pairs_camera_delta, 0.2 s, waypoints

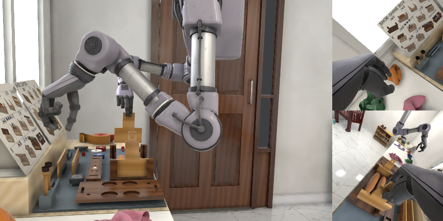R -169 15 1539, 0 99 10, 15 10 -98, 2, tips 14 37 125, 21 53 126, 5 54 125, -12 43 56, -28 41 51. L -268 38 864, -2 99 12, 99 4 -9, 21, tips 15 -29 124, 22 -65 125, 5 -65 125, -11 -40 66, -27 -38 59. Base. Camera 438, 2 -99 -12

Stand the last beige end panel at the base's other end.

R: position x=-1 y=+5 z=+0 rotation rx=-0.7 ry=+0.9 rz=-1.2 grip=-1 thumb thumb_x=+7 thumb_y=+36 thumb_z=-19 index index_x=-2 index_y=-22 index_z=-10 middle middle_x=+0 middle_y=-15 middle_z=-9 ring ring_x=+0 ring_y=+0 ring_z=+0 little little_x=+0 little_y=+0 little_z=+0 | L: position x=+0 y=+0 z=+0 grip=+1 thumb thumb_x=+0 thumb_y=+0 thumb_z=+0 index index_x=+0 index_y=+0 index_z=+0 middle middle_x=+0 middle_y=+0 middle_z=+0 ring ring_x=+0 ring_y=+0 ring_z=+0 little little_x=+0 little_y=+0 little_z=+0 | base forward=+0 left=+0 turn_left=+0.0
